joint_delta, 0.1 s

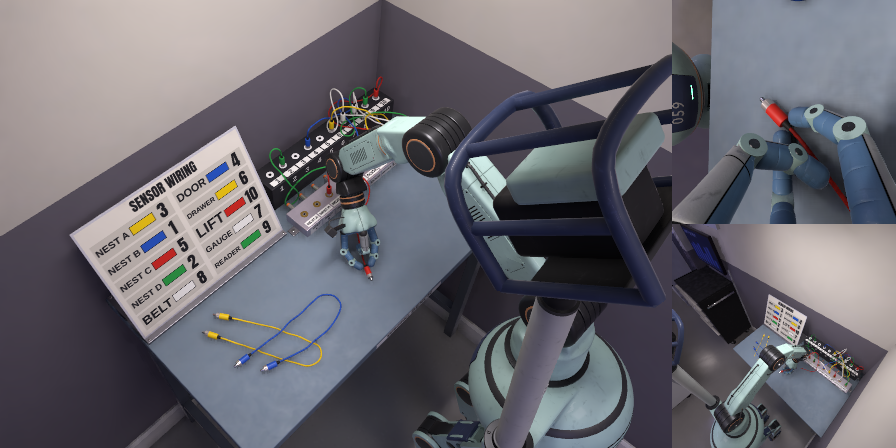R joints 2 49 86 17 76 15, 404 53 16, -58 30 -76, 67 -35 -65, 22, tips 0 28 102, 14 6 146, -14 6 146. Torso joints 287. Base. Camera -89 673 1240, 41 -43 -80, -72 -70 0

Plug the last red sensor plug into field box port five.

R499504500499495500486t500500499i481495490m519495490 B500500500
